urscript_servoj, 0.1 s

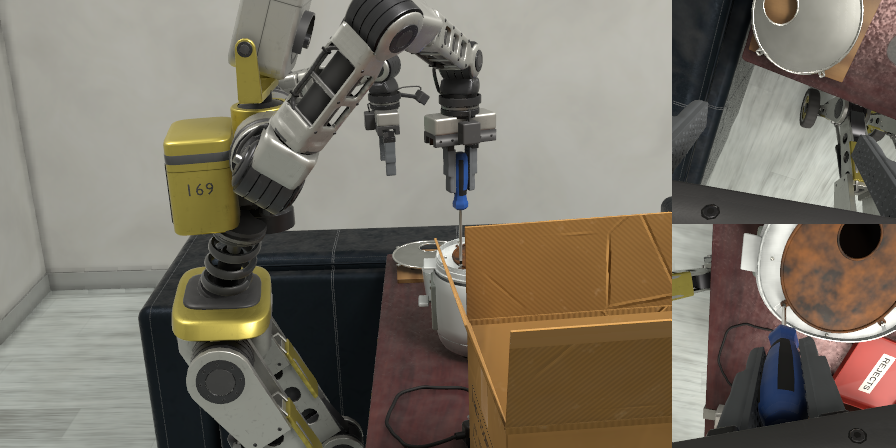R joints 144 16 -129 108 -40 67 135, 364 -67 324, -3 -2 -100, 96 27 -3, 24. L joints 132 98 -120 128 93 -103 31, 287 391 241, 0 0 -100, 0 -100 0, 110. Torso joints 396. Base. Camera 97 -1621 817, 3 94 -33, 100 -6 -7
servoj([2.5202, 0.2867, -2.2523, 1.8793, -0.7023, 1.1720, 2.3577]) # right
rq_move(200) # right
servoj([2.3091, 1.7179, -2.0979, 2.2307, 1.6184, -1.7936, 0.5467]) # left
rq_move(0) # left
set_torso([0.396])
set_base([0.000, 0.000, 0.0000])

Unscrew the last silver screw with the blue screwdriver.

servoj([2.5360, 0.3263, -2.2506, 1.9515, -0.7491, 1.1186, 2.3301]) # right
rq_move(255) # right
servoj([2.3095, 1.7152, -2.0975, 2.2293, 1.6204, -1.7939, 0.5479]) # left
